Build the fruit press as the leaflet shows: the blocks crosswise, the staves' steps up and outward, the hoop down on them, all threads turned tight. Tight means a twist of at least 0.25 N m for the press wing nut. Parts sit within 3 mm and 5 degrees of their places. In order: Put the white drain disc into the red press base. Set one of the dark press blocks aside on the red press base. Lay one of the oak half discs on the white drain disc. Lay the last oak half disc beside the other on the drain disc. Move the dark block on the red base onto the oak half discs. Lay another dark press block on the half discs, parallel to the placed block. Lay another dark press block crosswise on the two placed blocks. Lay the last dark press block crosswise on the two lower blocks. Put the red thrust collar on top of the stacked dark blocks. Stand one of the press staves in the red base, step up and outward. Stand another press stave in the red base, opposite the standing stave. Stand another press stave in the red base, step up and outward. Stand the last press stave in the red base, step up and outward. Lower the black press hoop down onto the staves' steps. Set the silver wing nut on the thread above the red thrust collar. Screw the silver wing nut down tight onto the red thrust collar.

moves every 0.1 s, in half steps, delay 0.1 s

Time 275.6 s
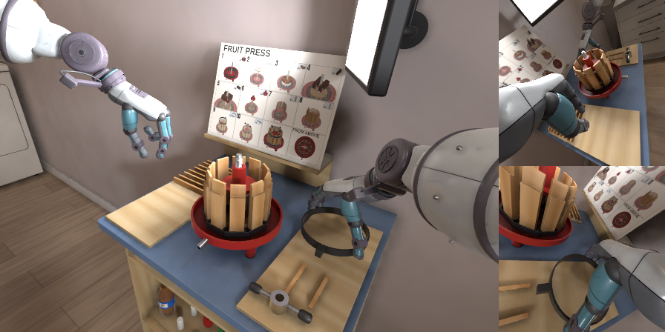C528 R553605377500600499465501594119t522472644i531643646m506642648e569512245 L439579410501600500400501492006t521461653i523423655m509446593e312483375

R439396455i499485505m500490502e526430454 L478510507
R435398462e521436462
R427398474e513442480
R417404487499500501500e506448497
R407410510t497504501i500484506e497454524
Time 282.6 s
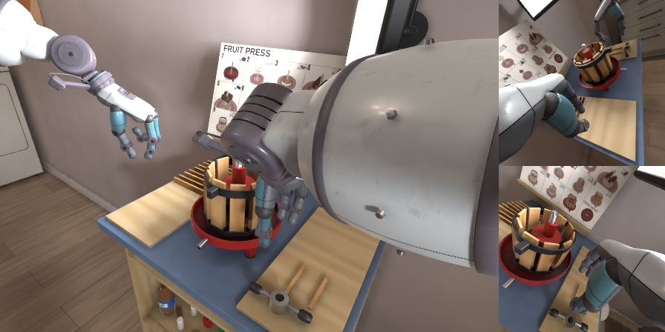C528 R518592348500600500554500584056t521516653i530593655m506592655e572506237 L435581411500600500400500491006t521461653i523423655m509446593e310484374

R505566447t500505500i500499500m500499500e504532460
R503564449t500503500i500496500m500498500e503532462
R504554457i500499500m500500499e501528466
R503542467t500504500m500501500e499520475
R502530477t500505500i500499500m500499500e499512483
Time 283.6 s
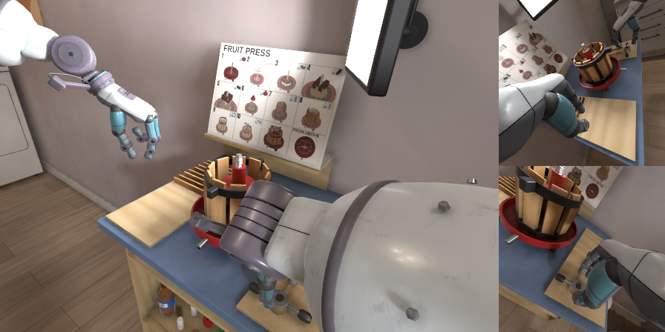C528 R519608336500600500554501584046t521525653i530591655m506591654e573515226 L435581411500600500400500491006t521461653i523423655m509446593e310484374

R500502500
R501514501
R501528501
R501534501
R501532501t500503500i500498500m500498500
R501520499t500506500i500495500m500495500
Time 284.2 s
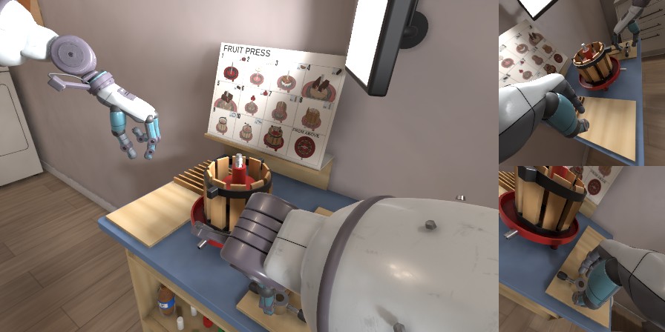C528 R520615336500600499554501584045t521525653i530590655m506591654e572519227 L435581411500600500400500491006t521461653i523423655m509446593e310484374

Rt500509500i500492500m500492500
Rt500510500i500490500m500490500
Rt500504500i500495500m500495500
Rt500498500i500495500m500495500
Rt500504499i500496499m500499500
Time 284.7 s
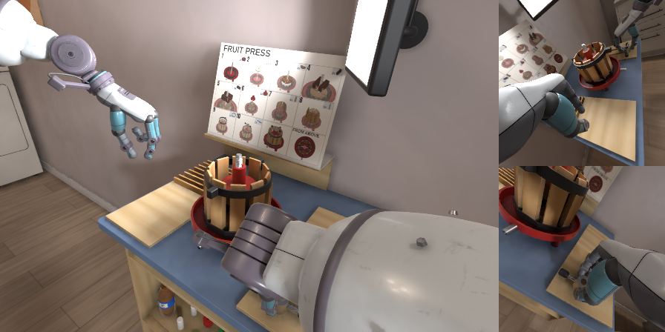C528 R520615336500600500554500584028t521532653i530580655m506580655e572519227 L435581411500600500400500491006t521461653i523423655m509446593e310484374

Rt501516496i500491497m500496498
Rt503527492i500486495m500494497
hold
Ri499485496m500492498
Rt503522493m500492497
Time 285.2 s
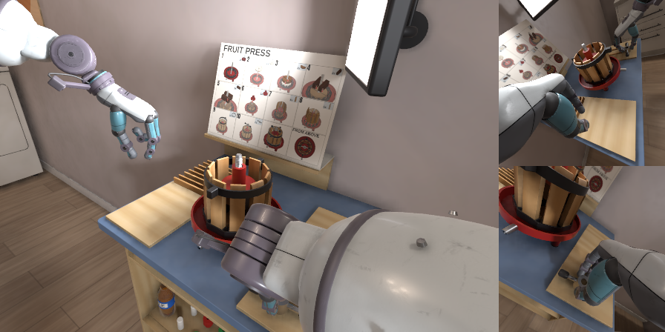C528 R520615336500600500554501584023t521536653i530579654m506580654e572519227 L435581411500600500400500491006t521461653i523423655m509446593e310484374

R499496501
R499484504499498499500t502521494i499486495m501493497e505486507
R496464510500494500500t502519495i500487496e506472508
R488434527500482500500t502518495i500488496m501494498e509456514
R481410545500470500500t502518495i500489497e509440522
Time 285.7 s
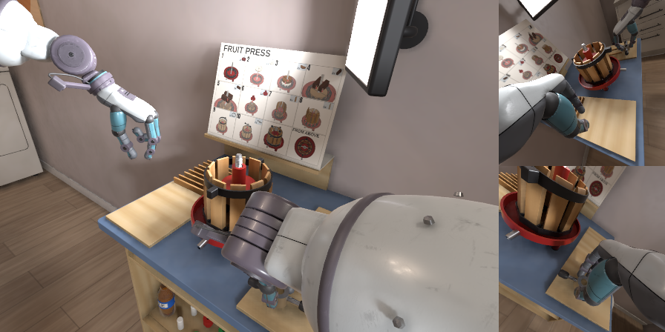C528 R519608339500600500548500588023t521536653i530579654m506580654e573514228 L435581411500600500400500491006t521461653i523423655m509446593e310484374

R476396556500462500500t502517495i499490497m500495498e507428531
R474390561500460500500t502516496e504420534
R473390565500458500500e500418538
R470392568500458500500e496420543
R469396575500458500500t502515496i500491497e490422553
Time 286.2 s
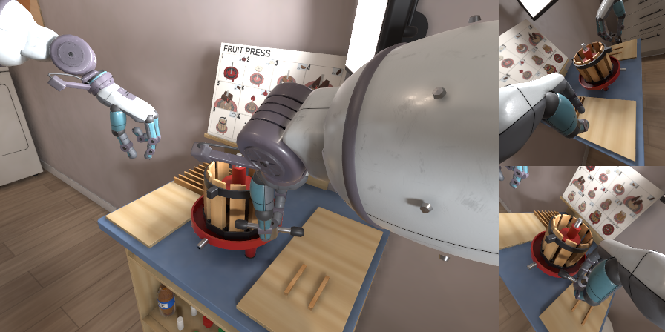C528 R512580355501600499513500599024t521535653i530579654m506580654e574493238 L435581411500600500400500491006t521461653i523423655m509446593e310484374

R464406581499458501500e482428562
R460418591500458503500e474438573
R458428600501460501500
R458448600500464500500t503516496i499490497
R460462594501468501500
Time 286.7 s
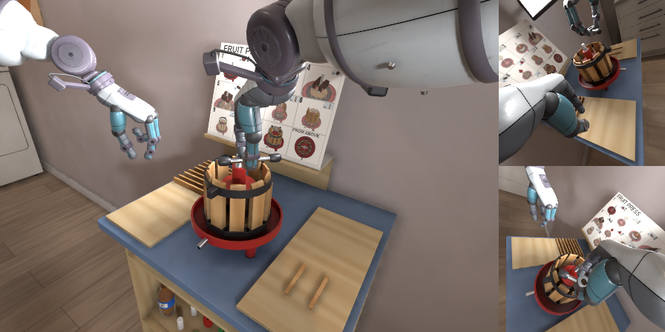C528 R501559379501600499475502597024t521535653i530579654m506580654e566479259 L435581411500600500400500491006t521461653i523423655m509446593e310484374

R473494562501478501500
R488522527e486514528
R499522507503498500500
hold
hold
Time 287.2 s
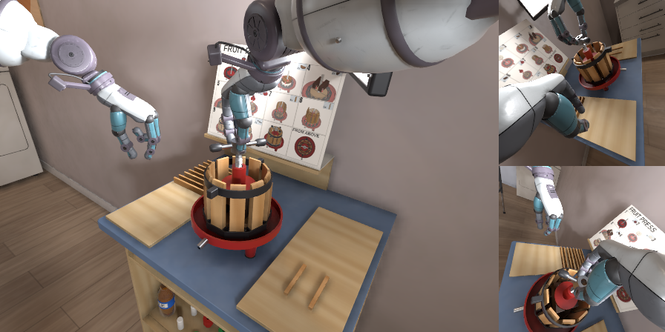C528 R497561388500600499465501594024t522535653i530579654m506580654e562481267 L435581411500600500400500491006t521461653i523423655m509446593e310484374

hold
R500504497500502500500
R501506496499506501500
R503508497
R503510497
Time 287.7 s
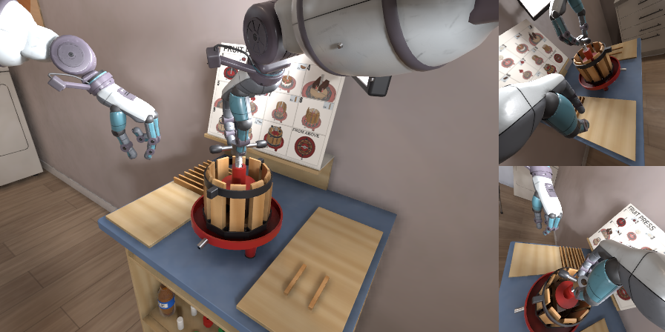C528 R498562388499600499468501595024t522535653i530579654m506580654e562482267 L435581411500600500400500491006t521461653i523423655m509446593e310484374

R500512497500502500500
R499514499
R499512501
R500512500
R500506500500506500500
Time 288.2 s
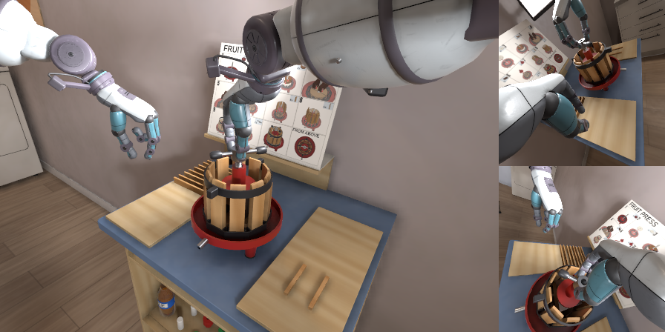C528 R497565388499600499469501595023t522536653i530579654m506580654e562484267 L435581412500600500400500491006t521461653i523423655m509446593e310484374

R500500500500512500500
R500502500500522500500e497490503
R500502500500534500500
R500502500499544499500
R500502500499550499500
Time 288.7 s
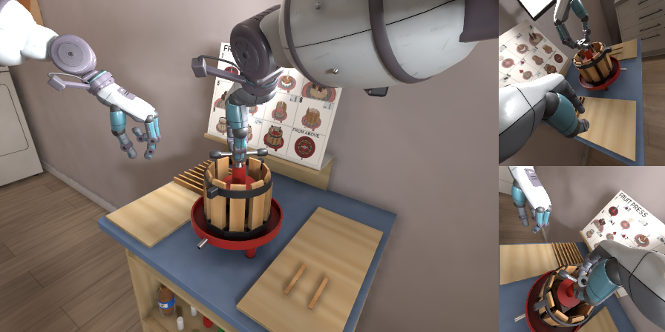C528 R497565388499600499498501600023t521536653i530579654m506580654e561482268 L435581411500600500400500491006t521461653i523423655m509446593e310484374

R500502503500552500500e490504520
R501502501501552499500
R501502501500548497500
R501502501499540499500e481502526
R500502500500528500500
